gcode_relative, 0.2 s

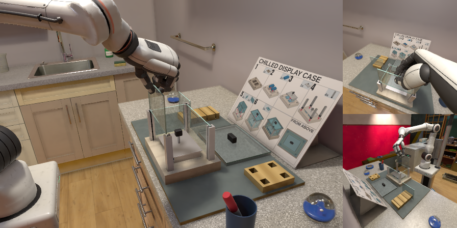R 528 -46 1185, 5 47 -88, 100 -1 5, 0, tips 22 57 176, 34 76 177, 9 75 178, -14 61 79, -31 60 72. Base. Camera 333 -742 1430, 29 86 -42, 94 -35 -6

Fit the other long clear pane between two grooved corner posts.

G91 G1 X0.4 Y0.1 Z-3.6 A-0.4 B-0.2 C0.8 S0.5
